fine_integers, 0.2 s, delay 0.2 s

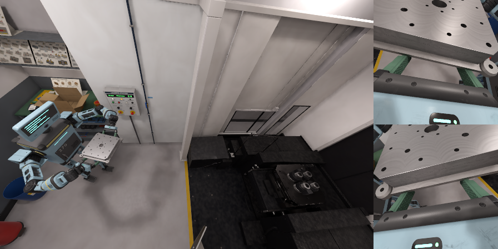R 574 -147 1300, 3 86 -51, 100 -4 -1, 110. L 573 99 1298, 4 -86 -51, -100 -4 -1, 110. Base. Camera 1376 -477 2476, -2 63 -78, 98 17 11
57405,-14676,129991,-16299,-15605,-9129,11000,57311,9874,129789,16326,-15722,9386,10989,0,0,0

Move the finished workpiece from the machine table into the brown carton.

56736,-13859,131293,-15869,-15911,-9410,11000,56838,9185,131035,16173,-15793,9631,11000,-12213,-3,7
